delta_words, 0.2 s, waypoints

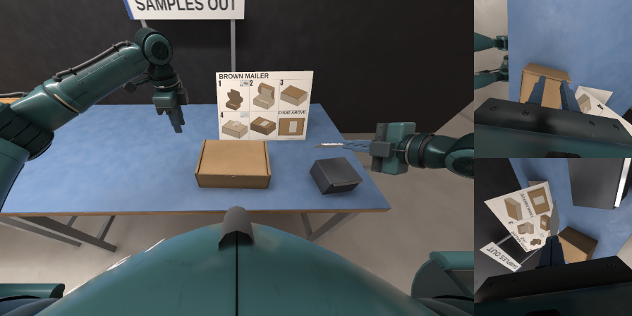R 313 308 321, -35 59 73, 3 79 -62, 0. L -183 307 410, -1 100 0, -1 0 100, 30. Base. Head 0 49. Camera 528, 0 75 66, 100 0 0

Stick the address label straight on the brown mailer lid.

R left 36 up 24 away 29 tipnear 6 cw 6 tipright 2 close 1 L right 11 up 1 away 1 tipaway 0 B500500500 E500500
